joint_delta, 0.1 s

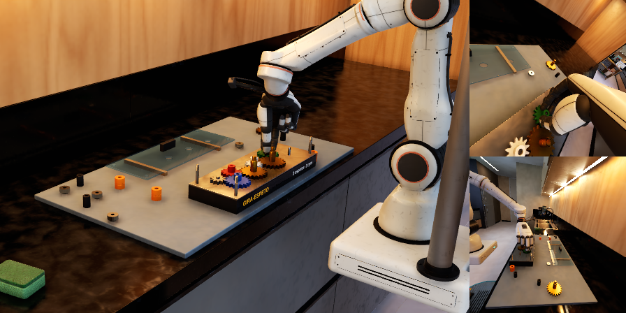R joints -3 -2 127 -62 60 83, 519 -94 87, 0 1 -100, 39 -92 -1, 10, tips 22 50 176, 34 81 177, 8 82 178, -15 60 80, -31 59 72. Torso joints 526. Base. Camera -362 1471 736, 50 -79 -36, -83 -55 5

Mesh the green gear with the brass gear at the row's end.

R500497499501503495501t500499500i500501500m500501500r500500500l501500501 B500500500
